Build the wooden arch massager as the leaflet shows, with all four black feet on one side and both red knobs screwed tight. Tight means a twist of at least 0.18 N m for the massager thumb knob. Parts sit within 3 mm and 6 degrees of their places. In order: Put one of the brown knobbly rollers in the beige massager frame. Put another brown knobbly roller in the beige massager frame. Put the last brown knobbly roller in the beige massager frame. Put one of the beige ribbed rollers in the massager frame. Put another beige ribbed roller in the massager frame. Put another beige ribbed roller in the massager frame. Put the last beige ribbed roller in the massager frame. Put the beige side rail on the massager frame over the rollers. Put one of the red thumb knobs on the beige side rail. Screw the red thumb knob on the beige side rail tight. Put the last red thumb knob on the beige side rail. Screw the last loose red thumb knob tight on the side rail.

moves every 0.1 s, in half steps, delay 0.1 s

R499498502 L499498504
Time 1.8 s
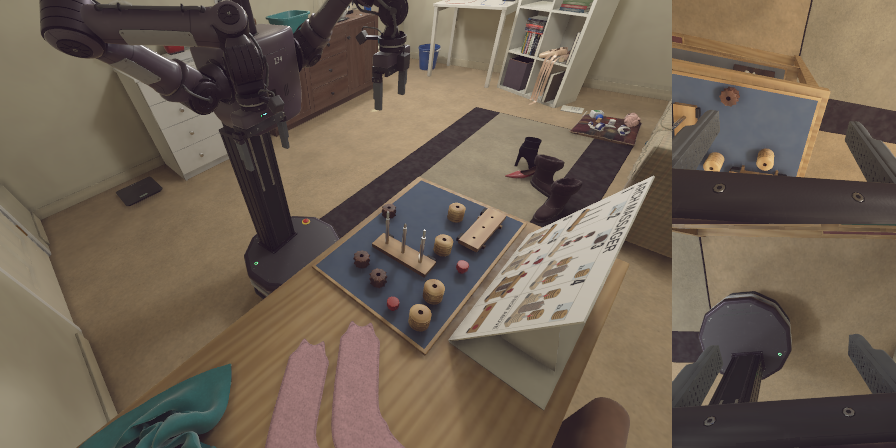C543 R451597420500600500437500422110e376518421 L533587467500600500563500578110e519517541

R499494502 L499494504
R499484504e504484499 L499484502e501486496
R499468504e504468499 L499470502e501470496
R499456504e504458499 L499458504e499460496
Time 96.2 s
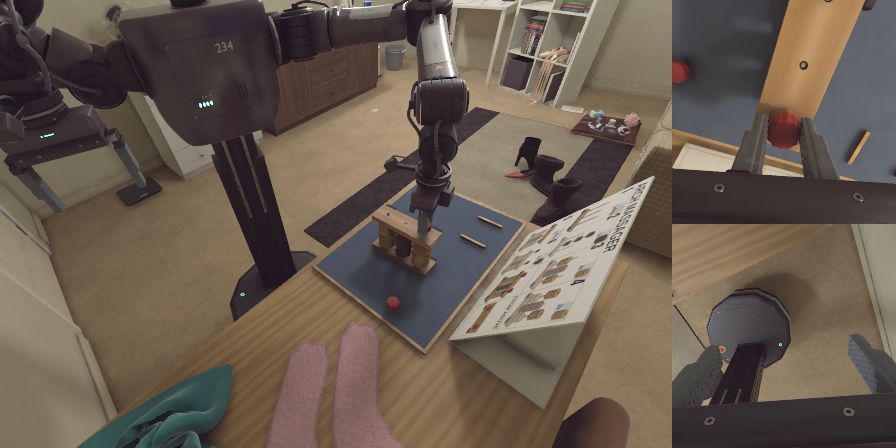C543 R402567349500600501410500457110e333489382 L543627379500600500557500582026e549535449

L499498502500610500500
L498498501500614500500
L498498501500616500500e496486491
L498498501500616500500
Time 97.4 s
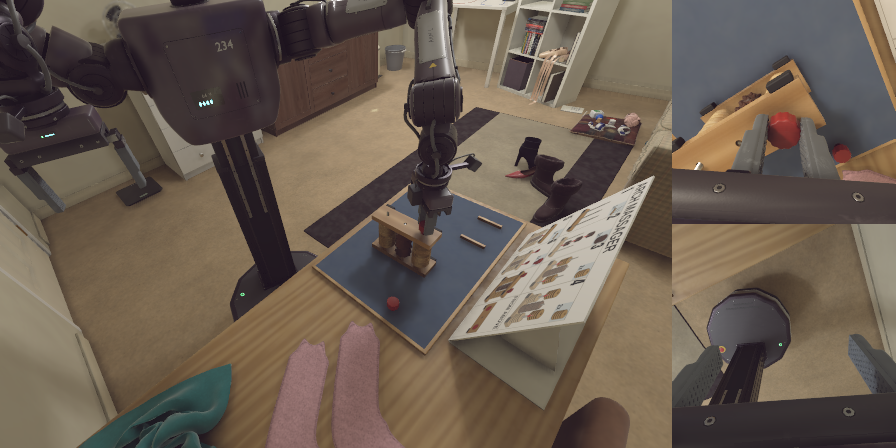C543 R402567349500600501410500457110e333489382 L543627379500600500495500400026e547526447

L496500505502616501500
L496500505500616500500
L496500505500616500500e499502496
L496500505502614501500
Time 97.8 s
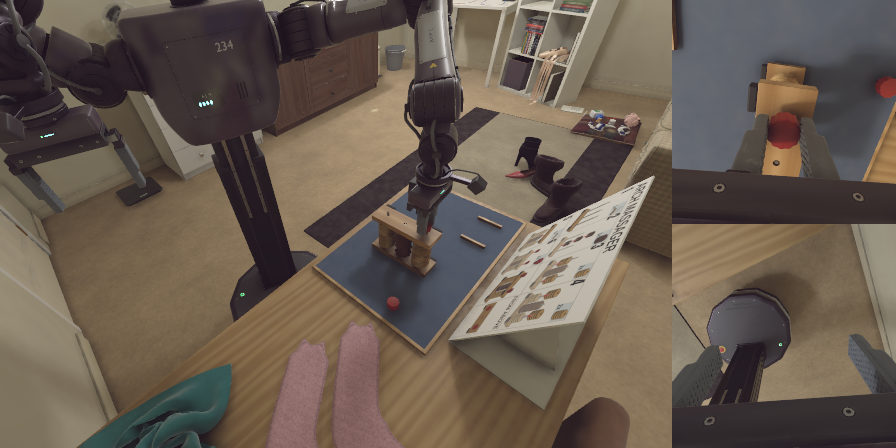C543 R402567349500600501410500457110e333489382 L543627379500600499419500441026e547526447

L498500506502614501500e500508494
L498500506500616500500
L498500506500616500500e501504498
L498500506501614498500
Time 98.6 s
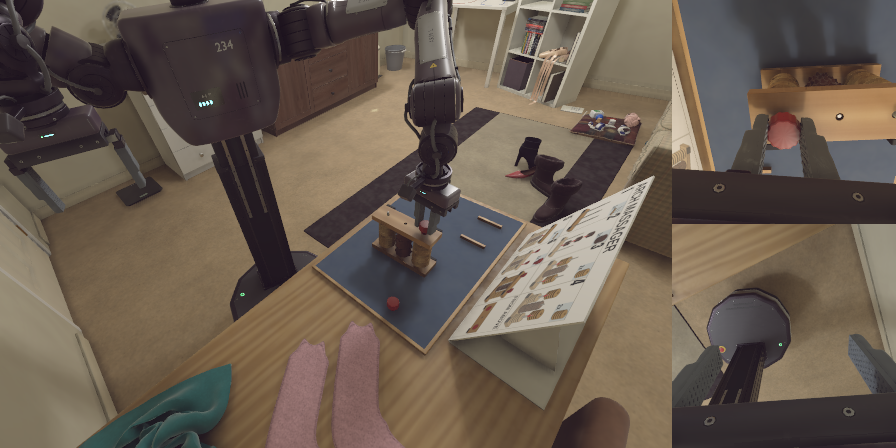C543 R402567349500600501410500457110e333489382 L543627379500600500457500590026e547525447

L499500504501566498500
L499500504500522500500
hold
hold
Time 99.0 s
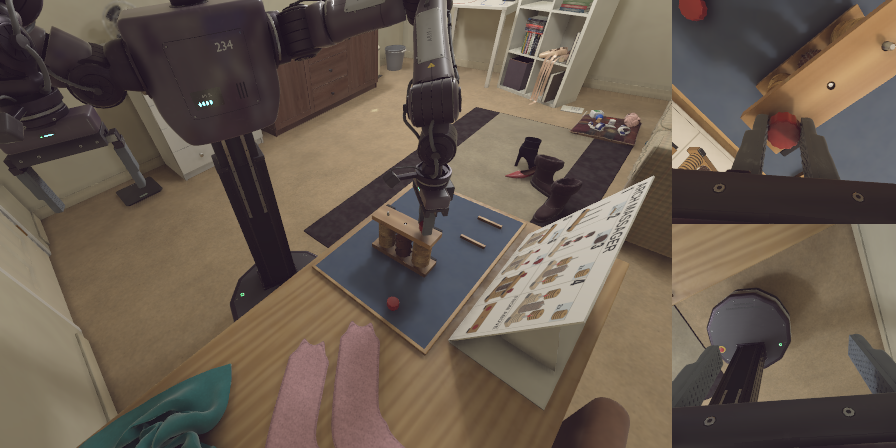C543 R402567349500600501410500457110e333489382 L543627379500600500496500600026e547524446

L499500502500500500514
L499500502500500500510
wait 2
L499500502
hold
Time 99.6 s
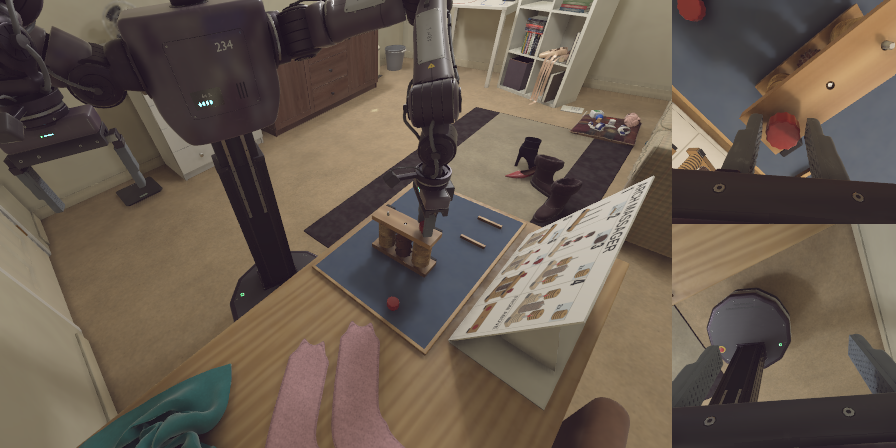C543 R402567349500600501410500457110e333489382 L543628379500600500496500600036e547524446

L498498501500492500500
L498498501500452500500
L499498502500408500500
L499498502500388500500
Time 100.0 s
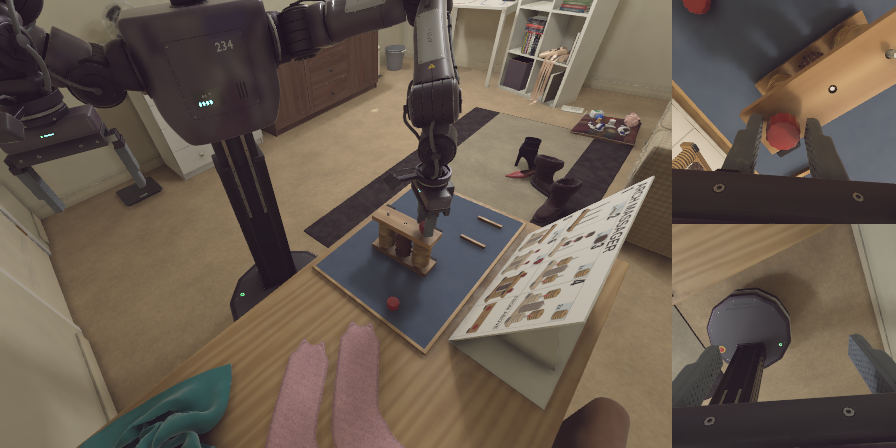C543 R402567349500600501410500457110e333489382 L543628379500600500471500596036e547527447

L499498502500386500500
L499498502501384498500
L498498501501384498500
L498498501498386499500
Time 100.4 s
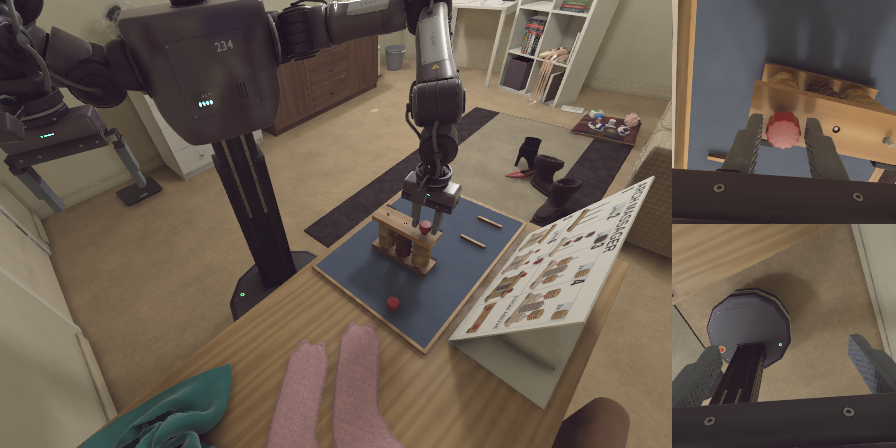C543 R402567349500600501410500457110e333489382 L543628379500600500413500549036e548530448

L498498501498386499500e501512498
L498498501500384500500
L499498502500384500500
L499500502500386500500e501508498
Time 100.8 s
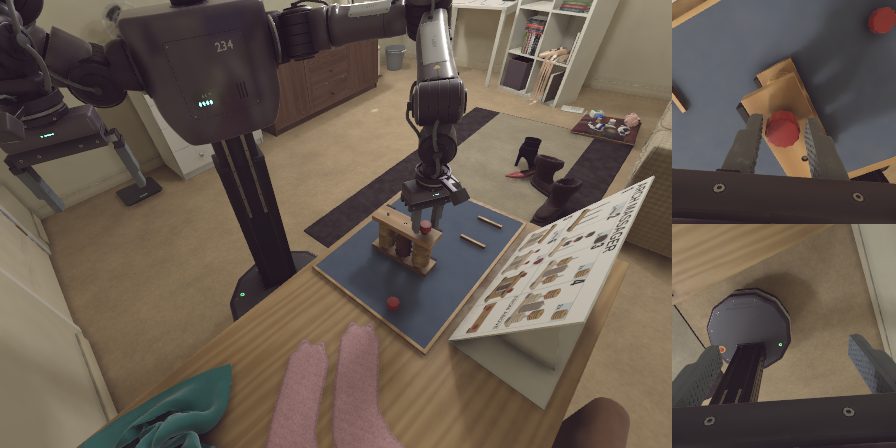C543 R402567349500600501410500457110e333489382 L543628379500600500411500454036e549534449

L498498501500386500500e498496493
L498498501500386500500
L498498501500386500500e499502496
L499498502500384500500e498496493
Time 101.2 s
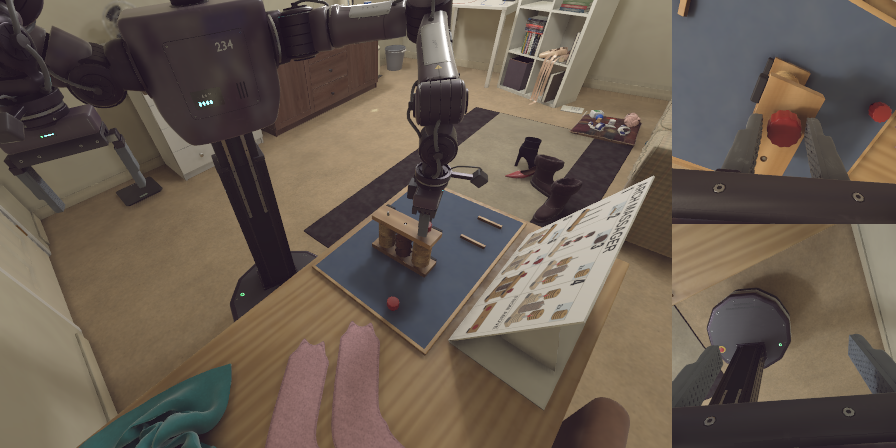C543 R402567349500600501410500457110e333489382 L543628379500600500468500405036e549534449

L498498499501384498500
L498498501500384500500e499502496
L499498504500386500500e498496493
L499498502500386500500
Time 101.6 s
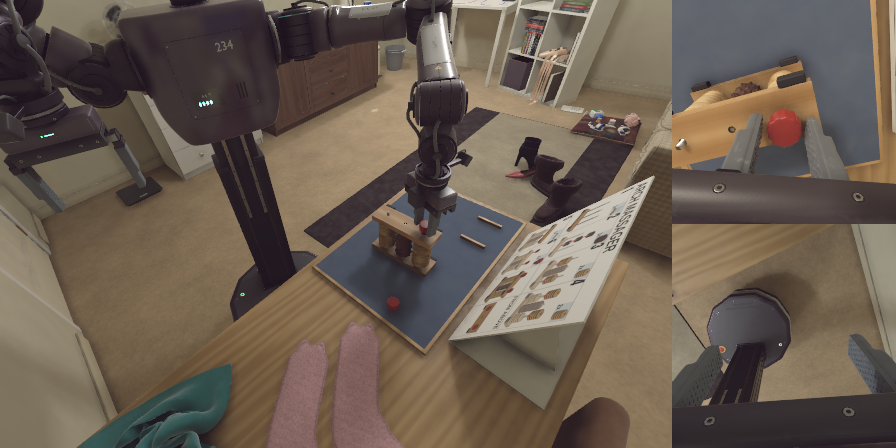C543 R402567349500600501410500457110e333489382 L543628379500600500553500415036e549534449

L498500501500384500500e499500496
L499500504500384500500e498496493
L500496500500386500500
L499498502500386500500e498498493
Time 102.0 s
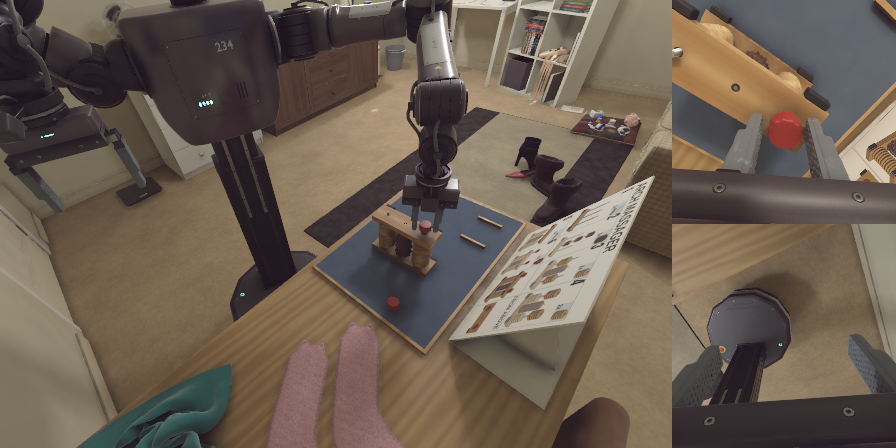C543 R402567349500600501410500457110e333489382 L543628379500600500599500486036e549534449

L499498504500386500500
L498496501500384500500e499502496
L498498501500392500500
L498498501500434500500
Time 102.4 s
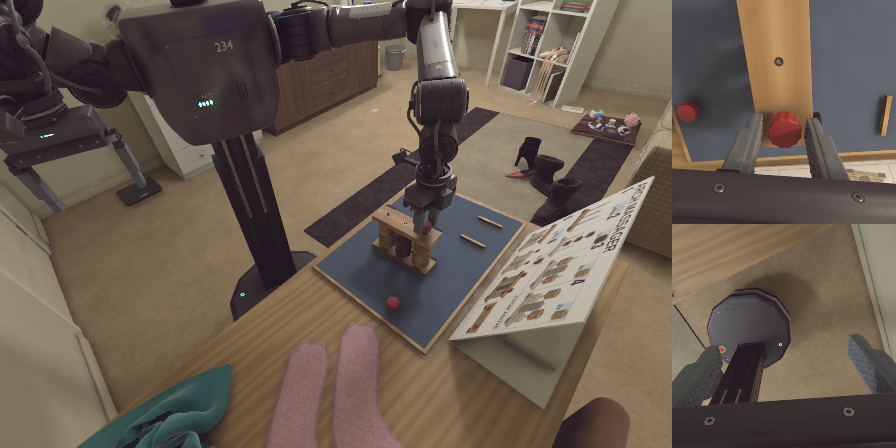C543 R402567349500600500410500457110e333489382 L543627379500600500574500567036e549534449

L499500502500478500500
hold
hold
L498498501500500500464
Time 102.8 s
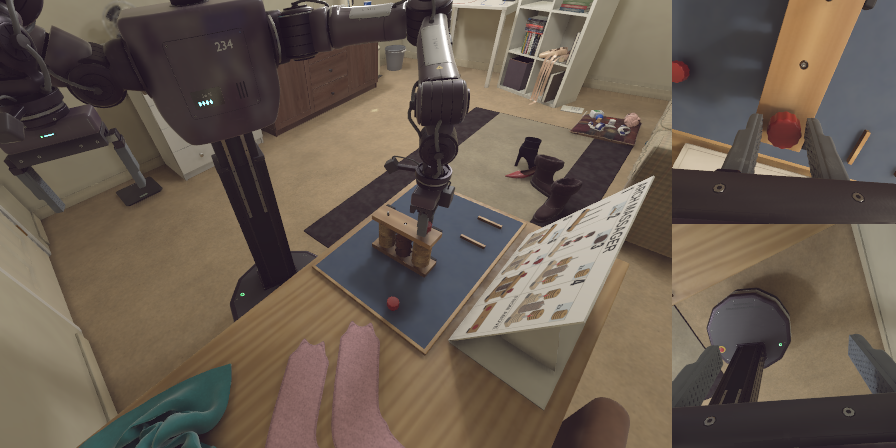C543 R402567349500600501410500457110e333489382 L543628379500600500551500586036e549535449

hold
hold
hold
hold
hold
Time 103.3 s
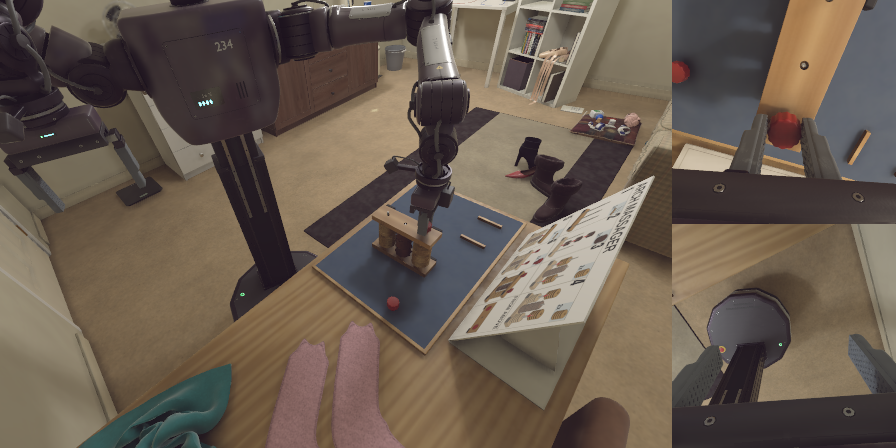C543 R402567349500600501410500457110e333489382 L543627379500600500551500586026e549535449

L499498502500508500500
L499498502500548500500
L499498502498592499500
L498498501500612500500e496484491
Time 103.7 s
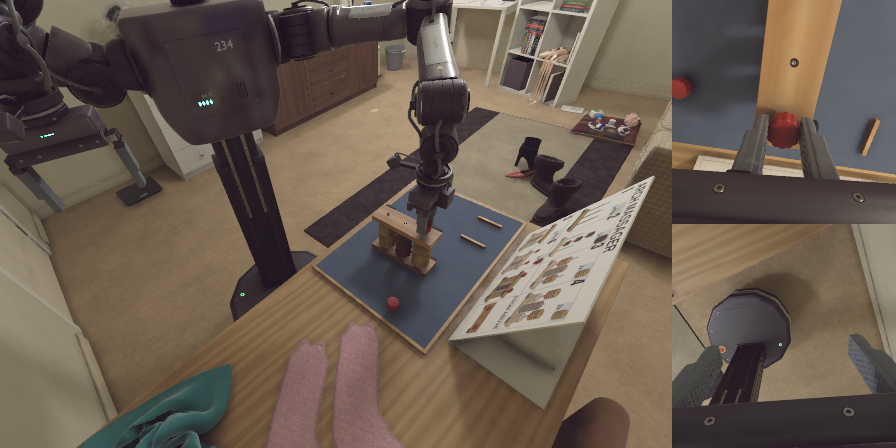C543 R402567349500600501410500457110e333489382 L543627379500600500578500562026e549535449

L498498501501614498500
L498498501500614500500
L499500502500616500500e495484488
L498500501500616500500
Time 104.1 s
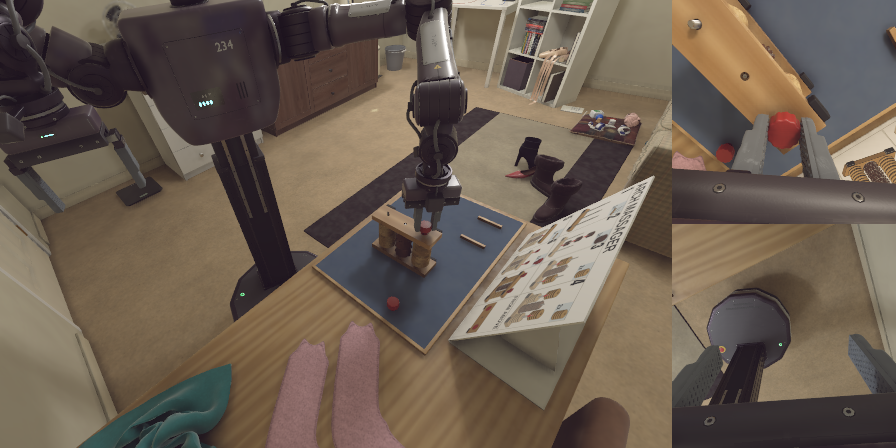C543 R402567349500600500410500457110e333489382 L543628379500600500598500480026e548531448

L498500501500616500500
L497500503500616500500e496484493
L497500503500614500500
L497500503500614500500
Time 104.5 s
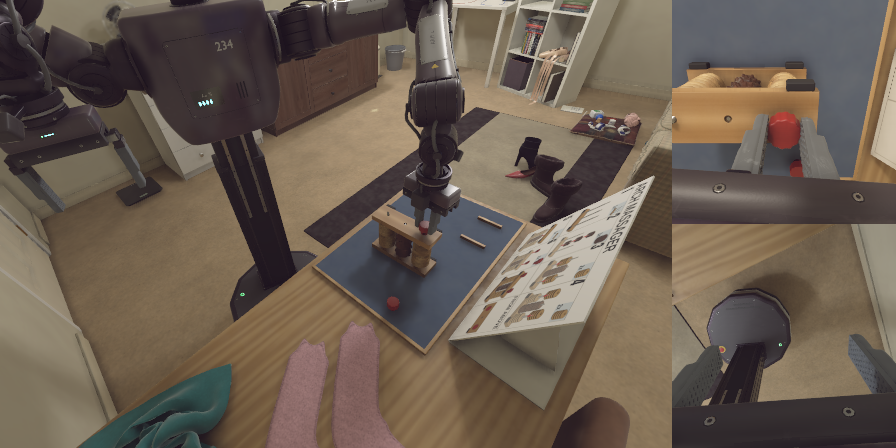C543 R402567349500600501410500457110e333489382 L543628379500600500547500412026e548527447

L497500503500616500500e498500493
L497500503500616500500
L497500503500614500500e499504496
L496500505500614500500
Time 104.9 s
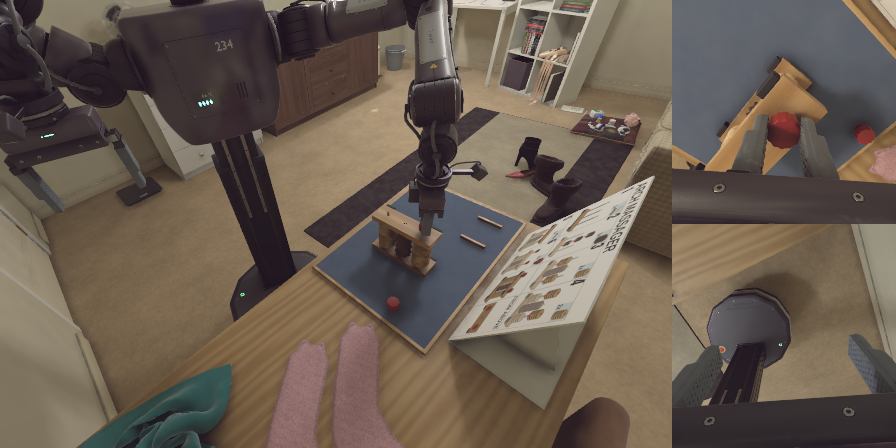C543 R402567349500600501410500457110e333489382 L543628379500600500462500407026e547527447

L496500505500616500500e499504496
L496500505500616500500
L496500505502614501500e498504491
L496500505502616501500
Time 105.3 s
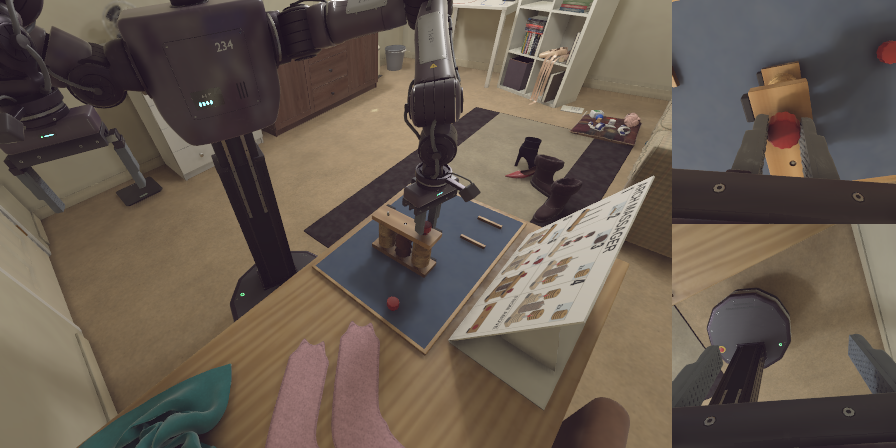C543 R402567349500600501410500457110e333489382 L543628379501600500405500470026e547527447

L496500505500616500500e498502493
L497500503500614500500e501506498
L497500503502614501500
L499500504502616501500e500506494
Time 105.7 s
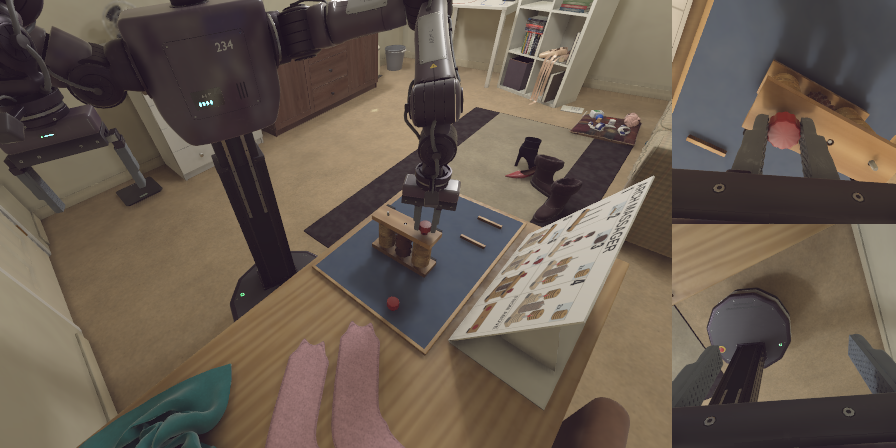C543 R402567349500600500410500457110e333489382 L543628379500600500416500554026e547527447

L499500504500616500500
L499500504500614500500
L499500504500606500500
L499500504500566500500
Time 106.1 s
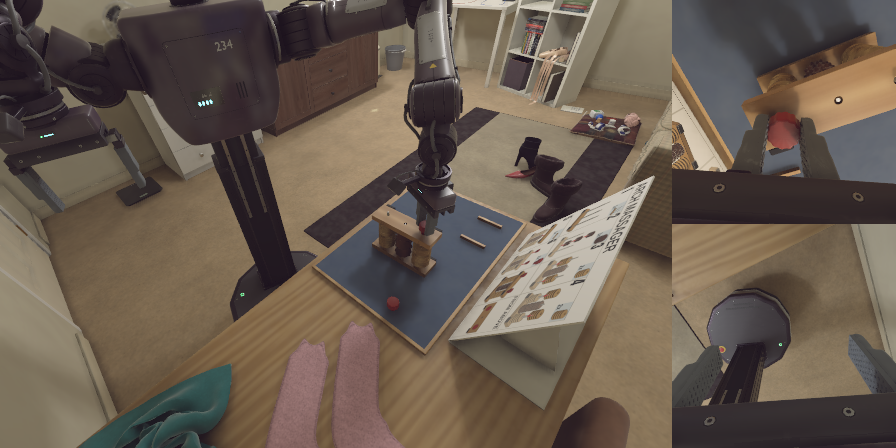C543 R402567349500600501410500457110e333489382 L543628379500600500476500597026e547526447

L499500504500524500500
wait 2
L499500504500500500514
L499500504500500500510
hold
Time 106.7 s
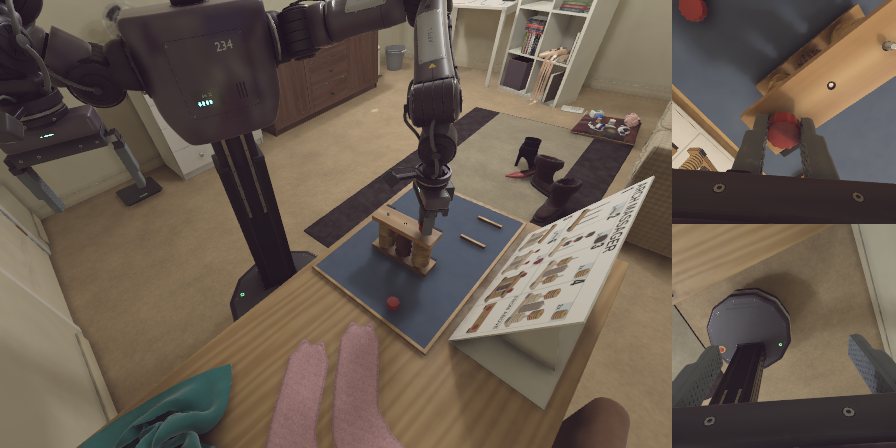C543 R402567349500600501410500457110e333489382 L543628379500600500496500600026e547525447

hold
hold
L498498499
L498498499500492500500
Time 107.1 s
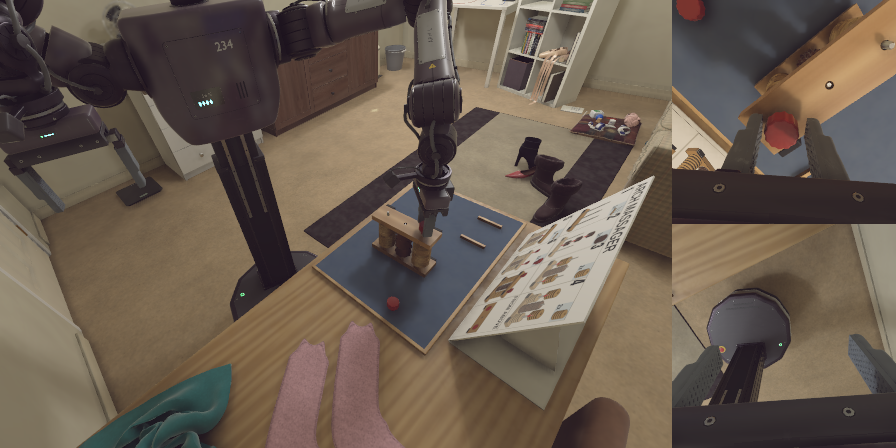C543 R402567349500600500410500457110e333489382 L543628380500600500496500600036e547525447

L498498499500450500500
L499498502500408500500
L499498502500388500500e501514496
L499498502501384498500
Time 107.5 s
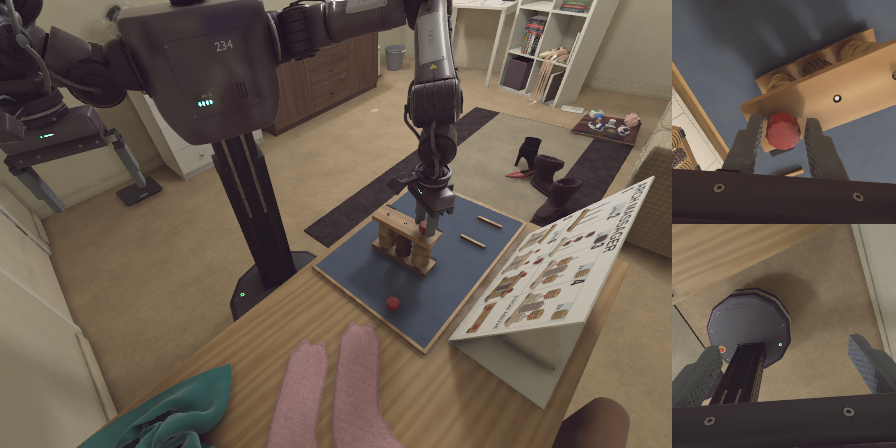C543 R402567349500600501410500457110e333489382 L543628379500600500461500592036e548527447

L499498502501384498500
L498498501500386500500
L499498502498386499500
L499498502498384499500e501512498
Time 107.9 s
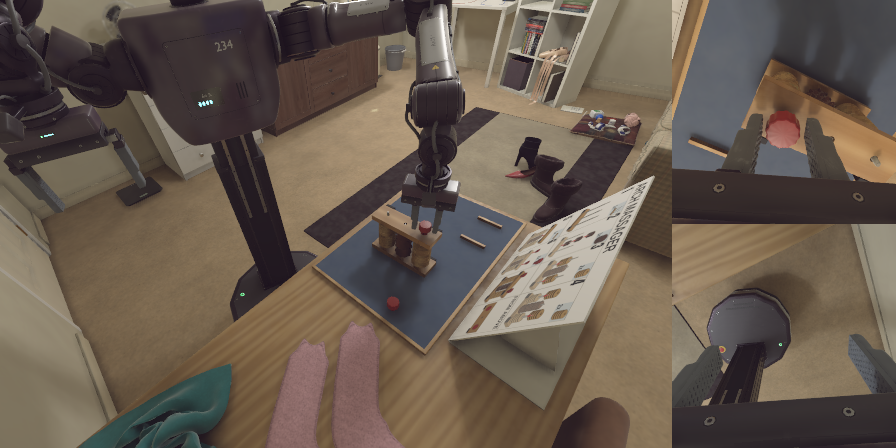C543 R402567349500600501410500457110e333489382 L543628379500600500404500528036e548531448

L498500501500384500500
L498498501500386500500
L499498504500386500500
L499498502500384500500e498498493
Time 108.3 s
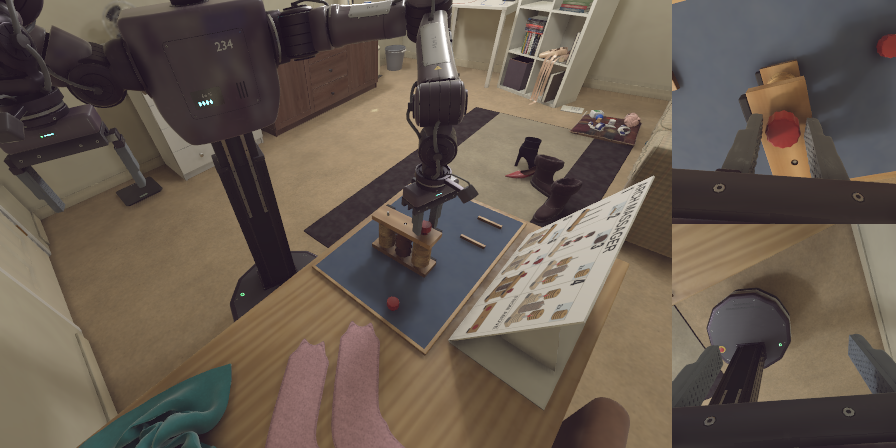C543 R402567349500600500410500457110e333489382 L543628379500600500417500444036e549534449

L498498501500384500500
L498496499500386500500e499502496
L499500502500386500500e498496493
L498498501501384498500
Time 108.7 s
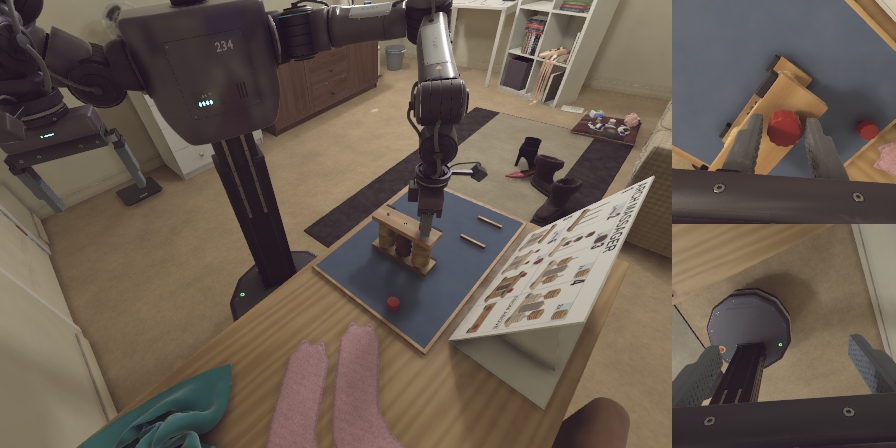C543 R402567349500600501410500457110e333489382 L543628379500600500490500401036e549535449

L498498501500384500500e499506496
L499500502500384500500e498494493
L499498502500384500500
L498498501500386500500e501504498
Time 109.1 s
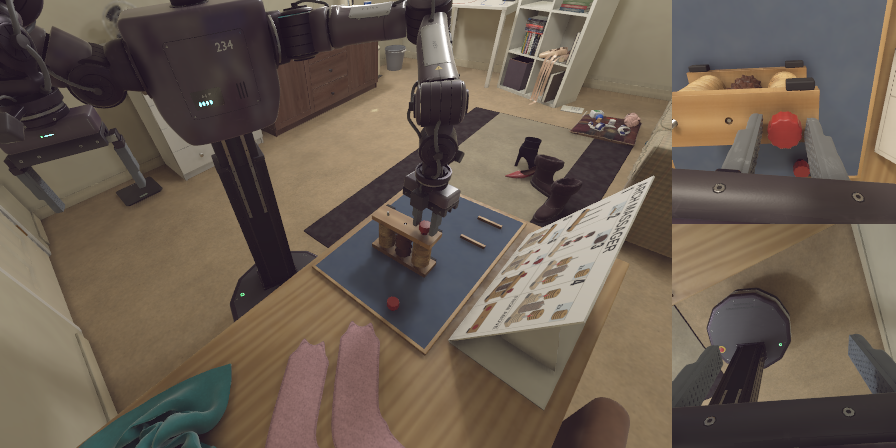C543 R402567349500600501410500457110e333489382 L543628379500600500570500429036e549534449

L499498502500386500500e499498496
L499498502500386500500
L498498501500384500500e498498493
L497500503500384500500e498494493
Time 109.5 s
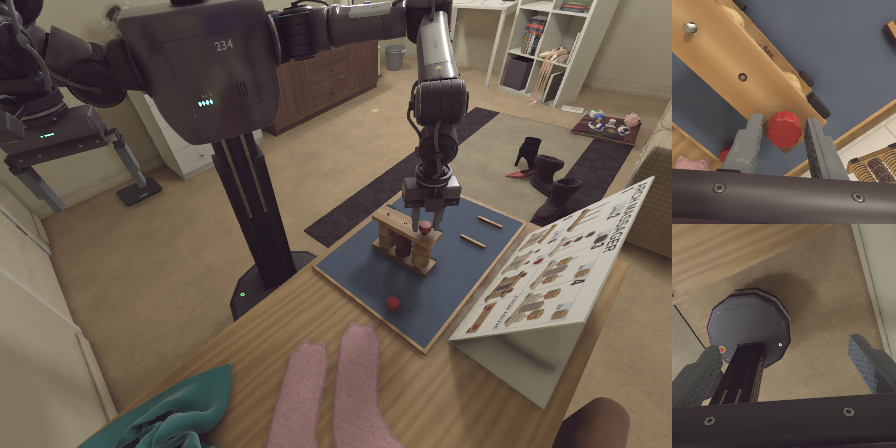C543 R402567349500600500410500457110e333489382 L543628379500600500600500508036e549535449

L498496501500384500500
L499498502500392500500
L499500502500434500500
L499498502500478500500
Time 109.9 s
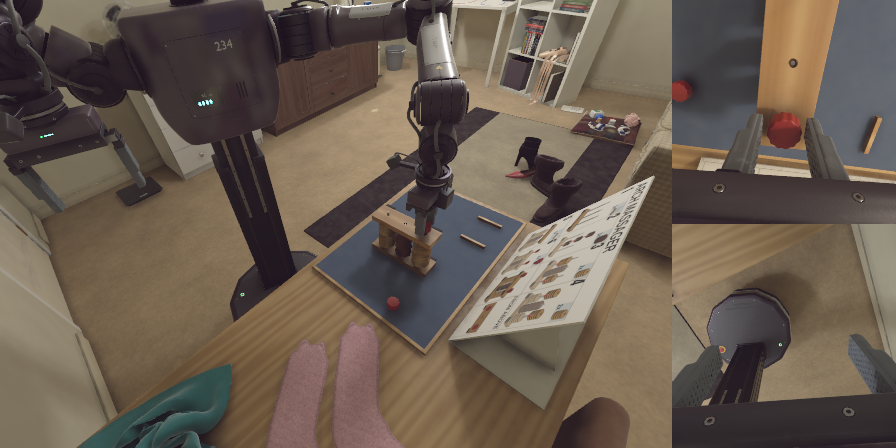C543 R402567349500600501410500457110e333489382 L543628379500600500559500581036e549535449

hold
L498498501
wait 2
L499498502500500500464
hold
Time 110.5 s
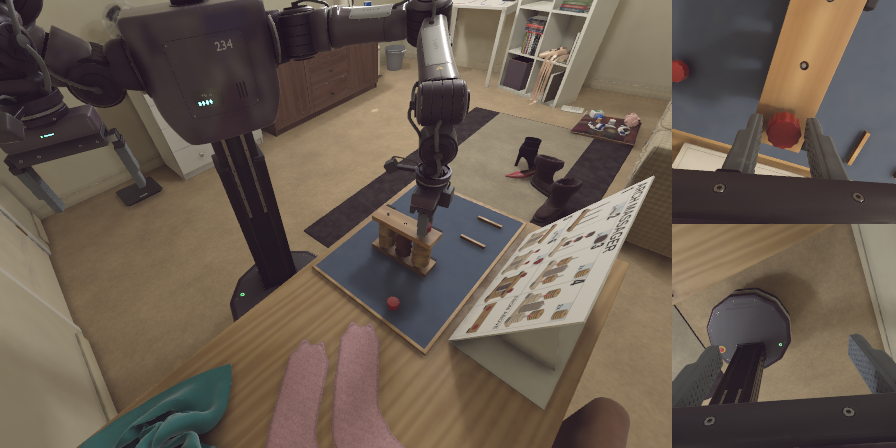C543 R402567349500600501410500457110e333489382 L543628379500600500551500586036e549536449

hold
hold
hold
hold
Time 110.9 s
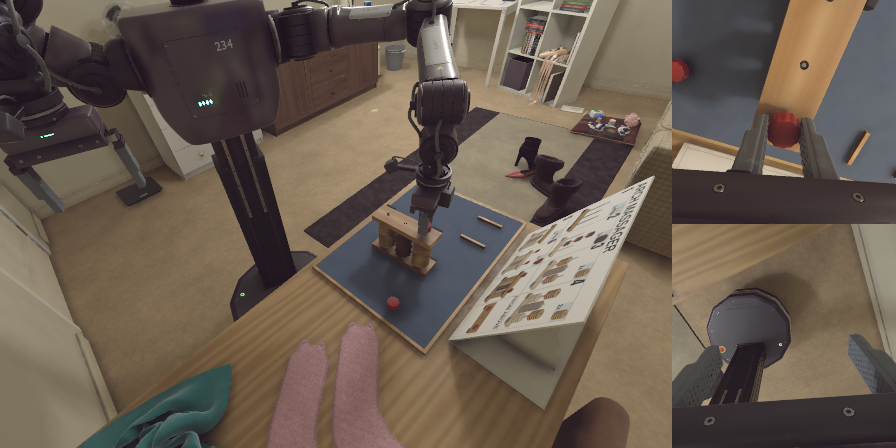C543 R402567349500600501410500457110e333489382 L543628379500600500550500586026e549536449

L498500501500526500500e499492496
L498500501500572500500
L498500501500604500500
L498500501500614500500e496484491
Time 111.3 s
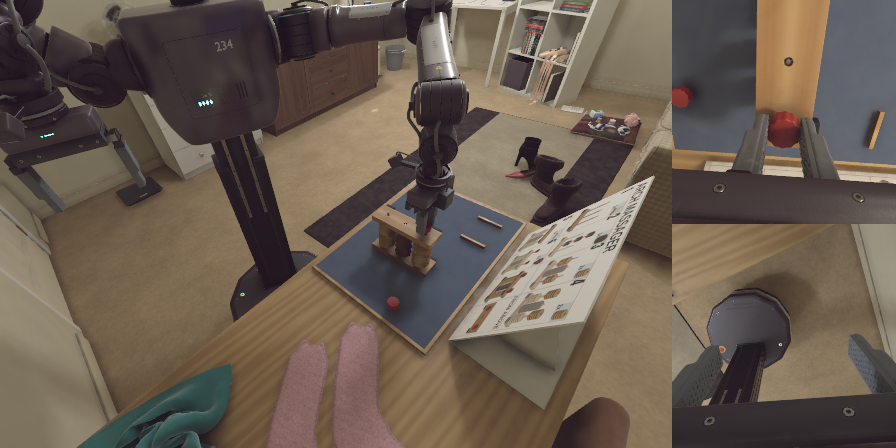C543 R402567349500600500410500457110e333489382 L543628379500600500578500563026e549535449

L498500501500616500500
L498500501500616500500
L498500501500614500500e496484493
L498500501500614500500
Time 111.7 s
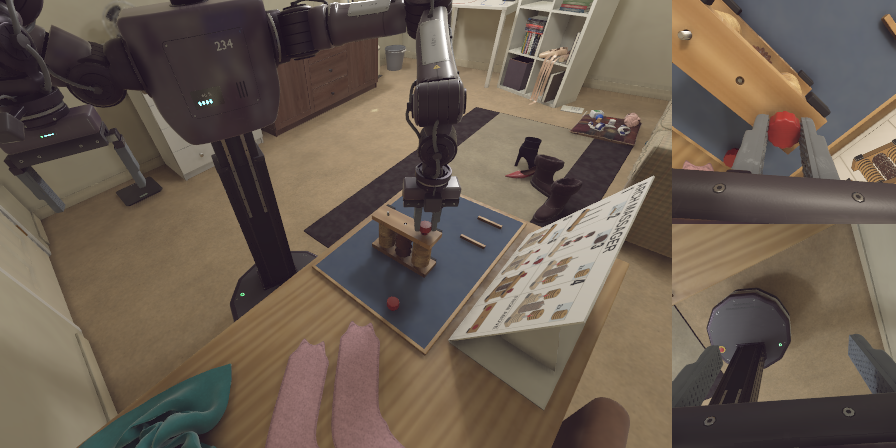C543 R402567349500600501410500457110e333489382 L543628379501600500595500470026e548530448

L498500501500616500500
L498500501500616500500e494484490
L497500503500614500500
L497500503500614500500e498498493
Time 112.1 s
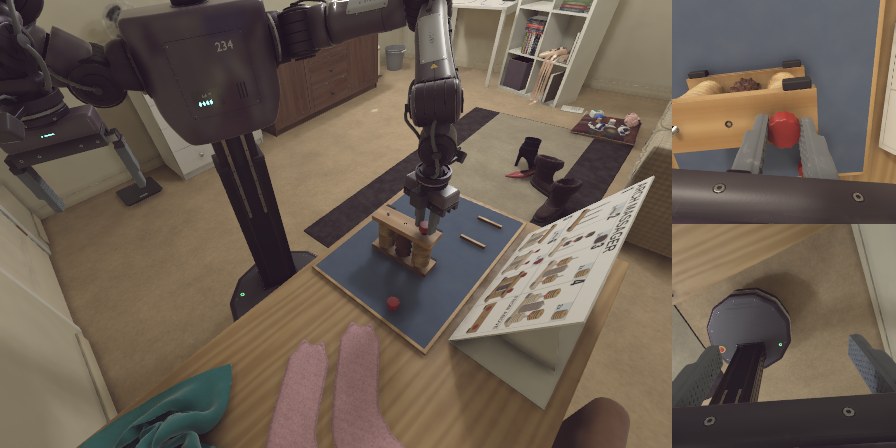C543 R402567349500600501410500457110e334489382 L543628379500600500548499412026e548528447

L497500503502616501500
L497500503502616501500e498504491
L497500503502616501500
L497500503500616500500e499502496
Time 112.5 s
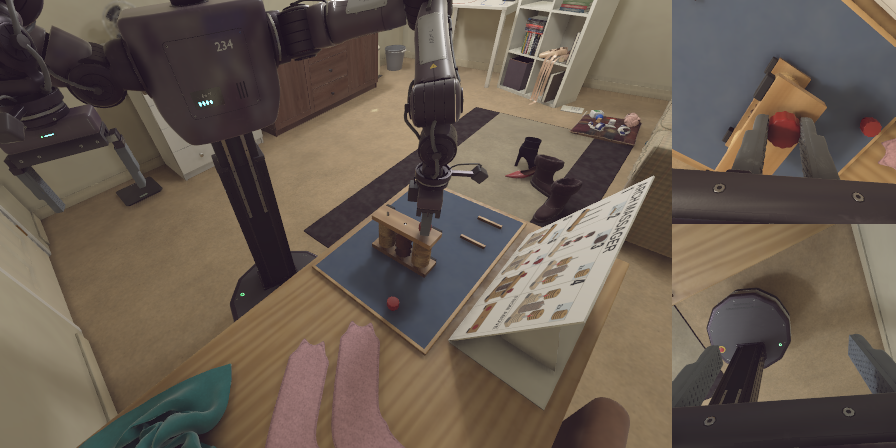C543 R402567349500600501410500457110e333489382 L543628379500600500463500407026e547527447

L497500503500614500500
L497500503502614501500e498504491
L497500503501616498500
L499502504500616500500e498500493
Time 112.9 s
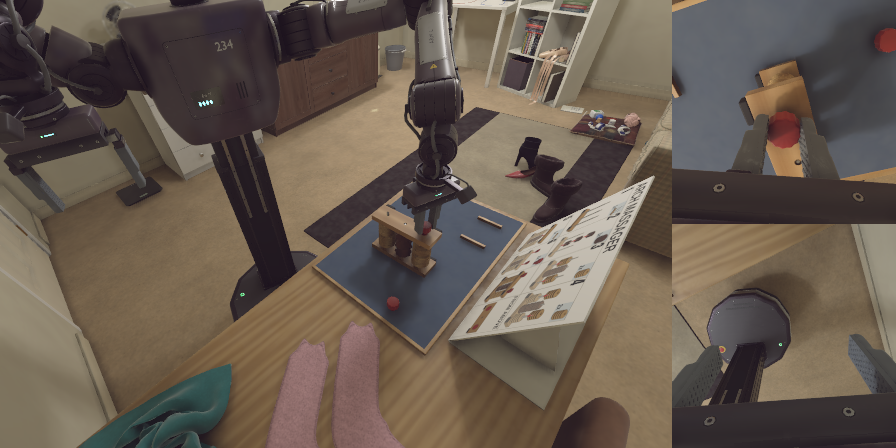C543 R402567349500600501410500457110e333489382 L543628379500600499402500480026e547527447

L497502503500614500500e500508494
L499502504501614498500
L499502504501616498500e499502496
L499502504501616498500
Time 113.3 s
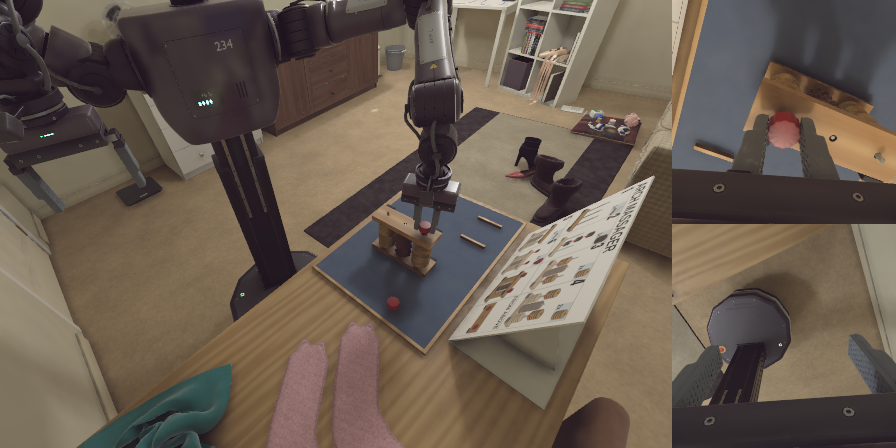C543 R402567349500600500410500457110e333489382 L543628379500600499416500554026e547527447

L499502504501614498500
L499502504501614498500
L499502504500590500500
L499502504500544500500
